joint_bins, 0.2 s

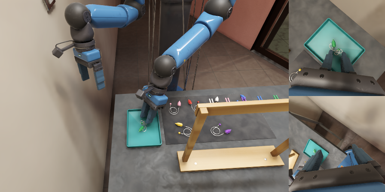R joints 31 -7 120 8 -100 -164, 399 -368 166, 26 0 -96, -67 -72 -19, 94. L joints -44 19 62 0 -56 168, 478 -171 35, 30 -30 -91, -82 -57 -9, 28. Torso joints 790. Camera 868 -169 617, -65 -1 -76, 1 100 -3

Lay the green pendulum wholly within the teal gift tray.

128 128 128 128 128 128 255 128 120 155 128 109 128 76 128
